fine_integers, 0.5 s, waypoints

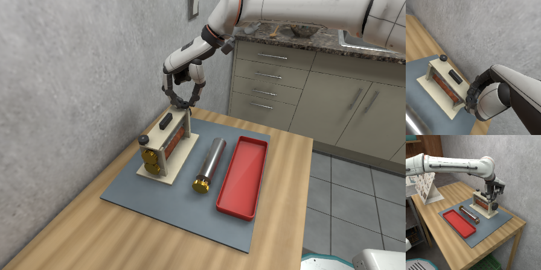R 663 -428 170, -1 -2 -100, 100 1 -1, 19, tips 21 47 176, 35 88 179, 9 86 178, -14 60 80, -31 59 73. Base. Camera 551 126 532, 7 -74 -67, -99 -10 0
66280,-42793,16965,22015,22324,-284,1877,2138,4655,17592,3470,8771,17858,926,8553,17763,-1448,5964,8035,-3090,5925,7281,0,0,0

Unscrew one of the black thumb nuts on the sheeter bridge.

66141,-42930,17068,17925,25802,-95,337,2241,5478,17382,3270,7771,17558,899,7993,17624,-1448,6164,7935,-3031,5917,7262,-16,11,-3
